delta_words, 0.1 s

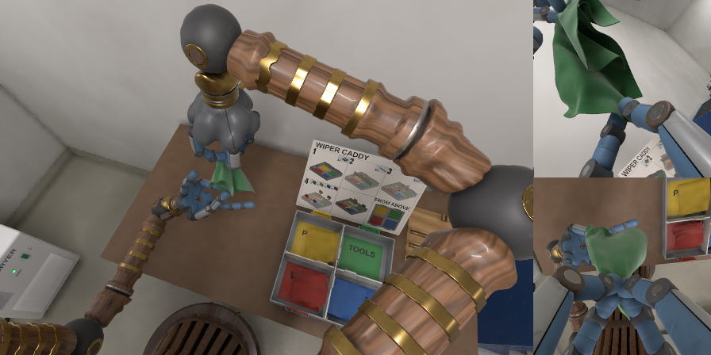R -81 525 339, -3 100 0, 33 1 -94, 4, tips 0 -13 176, 3 -1 177, -1 11 176, -14 -3 173. L -118 732 351, 81 -59 -5, -5 1 -100, 0, tips 0 8 180, 116 0 177, -3 -7 182, -116 0 177. Base. Camera 1090, 0 88 48, 100 0 0

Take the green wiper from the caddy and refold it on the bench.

R right 8 up 3 near 2 cw 1 tipleft 2 close 4t500523484i465500468m502465472r527503480 L left 3 up 6 away 1 tipaway 1 cw 1 tipleft 4 open 1t500466475i500500500m503550460r500500500 B500500500
